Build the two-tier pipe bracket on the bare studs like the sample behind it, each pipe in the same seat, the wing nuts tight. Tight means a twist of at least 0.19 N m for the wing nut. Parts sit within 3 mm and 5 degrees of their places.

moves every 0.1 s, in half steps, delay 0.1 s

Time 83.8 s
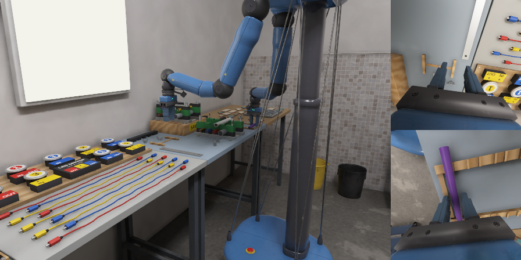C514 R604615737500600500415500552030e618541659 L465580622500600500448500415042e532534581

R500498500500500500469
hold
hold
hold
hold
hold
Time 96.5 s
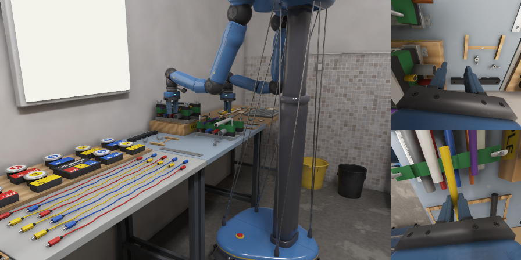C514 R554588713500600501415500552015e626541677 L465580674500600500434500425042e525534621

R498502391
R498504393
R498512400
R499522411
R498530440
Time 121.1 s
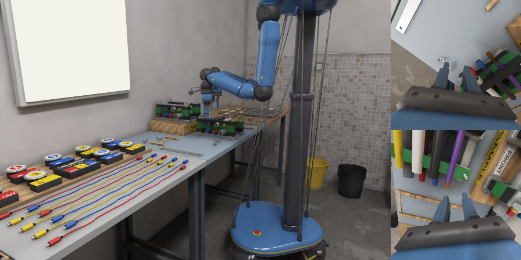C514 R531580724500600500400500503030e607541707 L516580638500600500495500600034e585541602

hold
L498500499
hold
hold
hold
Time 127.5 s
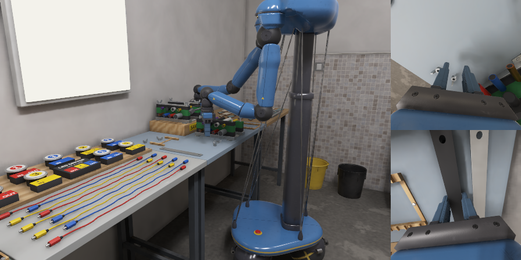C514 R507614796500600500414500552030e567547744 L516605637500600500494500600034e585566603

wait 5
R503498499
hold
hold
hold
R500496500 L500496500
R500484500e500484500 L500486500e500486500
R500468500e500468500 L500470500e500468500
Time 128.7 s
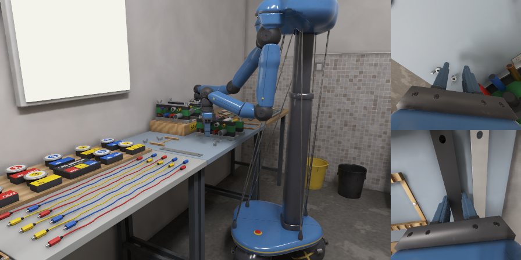C514 R507613796500600500414500552030e567546744 L516603637500600500494500600034e585565603

R500454500e500458500 L502456501e500458500
R501444498e501458498 L503446499e497458501
R501448498e501460498 L501448498e497458501
R501458498e500460500 L500458500e500460500
R500460500e500460500 L500462500e500460500
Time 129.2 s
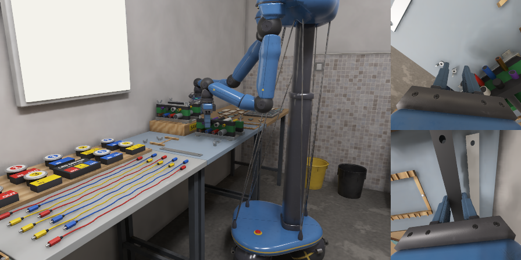C514 R507600796500600500414500552030e567534744 L516590637500600500494500600034e585553603

R500460500e500460500 L500462500e500460500
R500460500e500460500 L500462500e500460500
R500462500e500460500 L500462500e500460500
R500468500e499458502 L501470498e503460499
R500482500e499470502 L501484498e504472497
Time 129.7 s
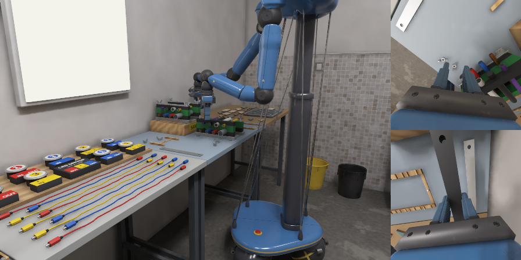C514 R507590796500600500414500552030e567523744 L516580637500600500494500600034e585542603

hold
hold
R500498500
hold
hold
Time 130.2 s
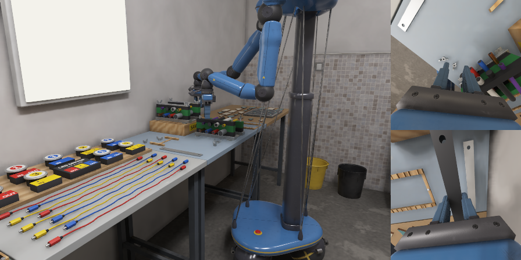C514 R507589796500600500414500552030e567522744 L516580637500600500494500600034e585541603

R505486491500496500500
R509470478500490500500
R517452459500482500500
R524438445500476500500
R531448428500468500500
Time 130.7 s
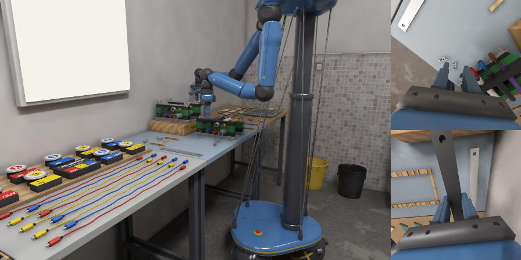C514 R510580788500600500409499540030e572528737 L516580637500600500494500600034e585541603

R536470413498460499500
R541488404499454497500
R542496402499454497500
R541502404498454499500
R541504404500454500500
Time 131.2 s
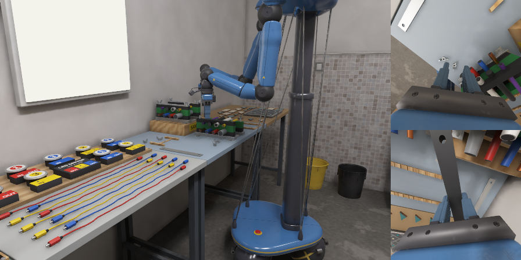C514 R521576763500600500400500500030e587537721 L516580637500600500494500600034e585541603

R542502402500456500500
R542502402498456499500
R541502404498454499500
R541504404498454499500
R540504406498456499500
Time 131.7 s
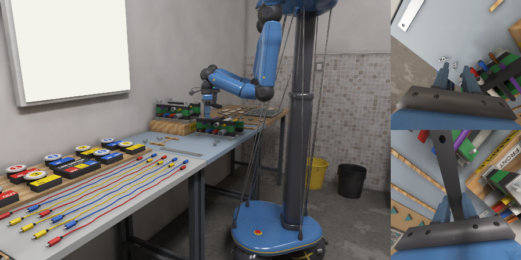C514 R532577736500600500409500458030e604541709 L516580637500600500494500600034e585541603

R541504404500456500500
R539502403500454500500
R539502403498454499500
R538506409498458499500
R535508417498462499500
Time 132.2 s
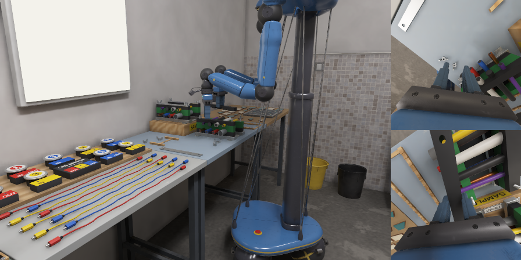C514 R544578710500600501435501424030e621540707 L516580637500600500494500600034e585541603

R526514437498470499500
R516522461498482499500
R508518481497492501500
hold
R500500500500500500500
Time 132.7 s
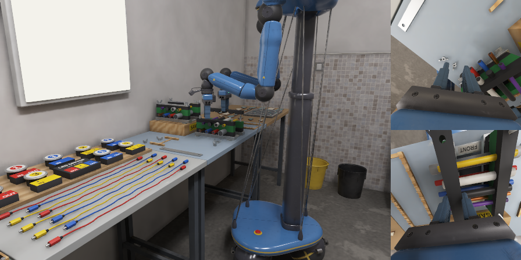C514 R548581701500600500448500415030e626539709 L516580637500600500494500600034e585541603

hold
hold
R500502500
R500508500500498500500
R500516500
R500522500
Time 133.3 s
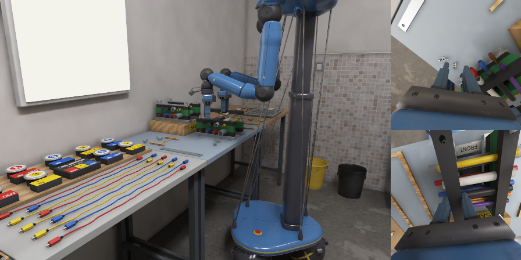C514 R548583701500600500448500414030e626539709 L516580637500600500494500600034e585541603

R502532501
R500540500
R500536500
R500526500500500500510
R500514500500500500504
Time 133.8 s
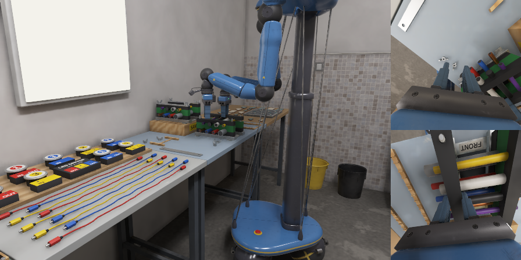C514 R548592701500600500448500414030e627539709 L516580637500600500494500600034e585541603

hold
hold
hold
hold
hold
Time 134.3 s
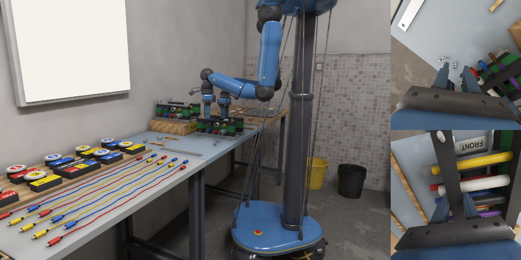C514 R548593701500600500448500414034e627539709 L516580637500600500494500600034e585541603

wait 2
R500478500 L493506492500484500511
R500454504 L482516482500464500500
R502444526 L470526471500442500500
R505448555 L461532462500426500500
R509466582 L460534456500420500500
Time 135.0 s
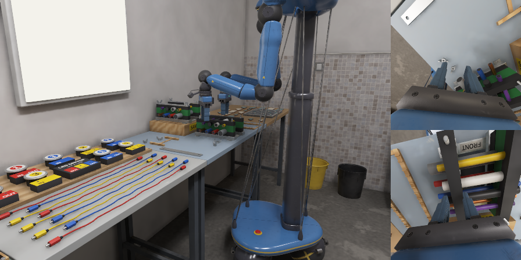C514 R548584705500600500448500414034e627539707 L511584632500600500461500592045e583541603

R509486599 L460536456500416500500
R511496605 L459536458499416502500
R511496600 L459536458499416502500
R508496579 L458536455500416500500
R505498555 L458536455500416500500
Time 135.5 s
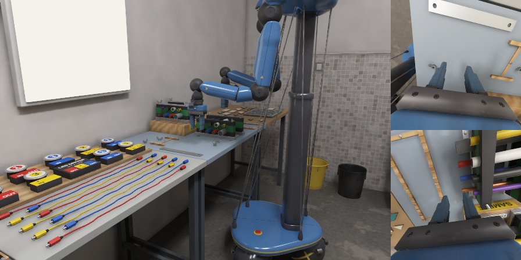C514 R551580731500600499448499415034e622540702 L500595620500600501407500536045e577540604

R503500529 L458536455497416501500
R502500510 L460536456497416501500
L459536458500414500500
L460536456500416500500
L460534456499418502500
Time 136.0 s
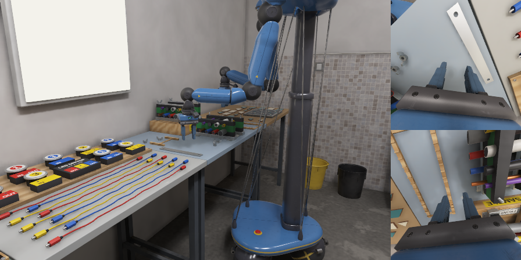C514 R551580736500600500448500414034e620540702 L488605608501600500410501457045e566538603

L462532460499422502500
L470524471500440500500
L479516480500460500500
L490508488499480502500
L499502497499494502500
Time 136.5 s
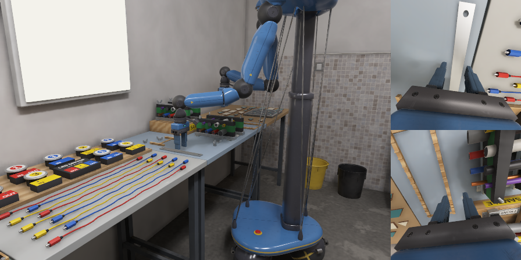C514 R551580736500600500448500414034e620540702 L480612599500600500447500415045e558536601

L502498501
hold
L500500500
L500510500
L500518500
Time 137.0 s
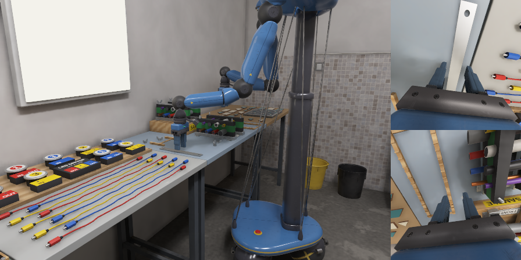C514 R551580736500600500448500414034e620540702 L480612599500600500448500415045e558536601

L500520500
L500518500
hold
hold
L500500500500500500460
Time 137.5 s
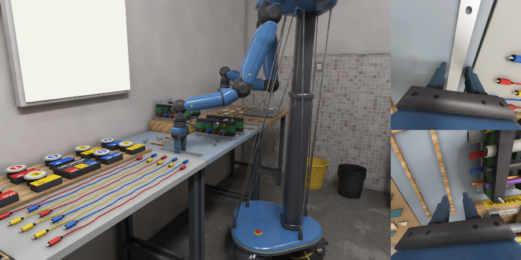C514 R551580736500600500448500414034e620540702 L480617599500600500447500415045e557536601

L500500500501500498460
L500498500500500500460
hold
L502500501500500500461
hold
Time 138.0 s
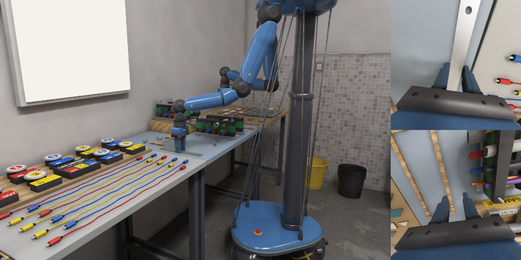C514 R551580736500600500448500414034e620540702 L480617599500600500447500415030e557536601

hold
R500500500
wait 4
L505482507
L513464518
L526452541
L543448561
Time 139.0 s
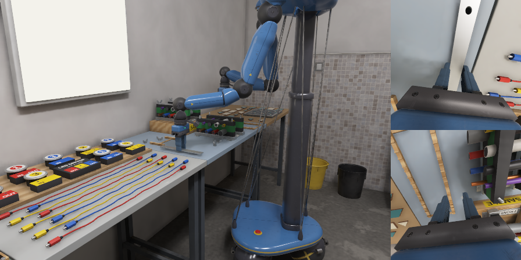C514 R551580736500600500448500414034e620540702 L482612602500600500448500415030e562537602

L553452575
L556458579
L557460582
L555460581
L555462581
